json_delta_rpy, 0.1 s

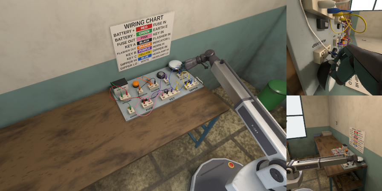R 913 1 73, 74 24 -63, -32 95 -3, 0, tips 19 38 103, 19 58 104, 7 32 70, -8 29 64, -17 31 56. Base. Camera 158 648 841, 60 -23 -76, -39 -92 -3

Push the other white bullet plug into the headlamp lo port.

{"arm": {"position": {"x": 0.1, "y": 0.9, "z": -1.3}, "rotation": {"roll": 0.4, "pitch": -1.9, "yaw": -0.1}}}
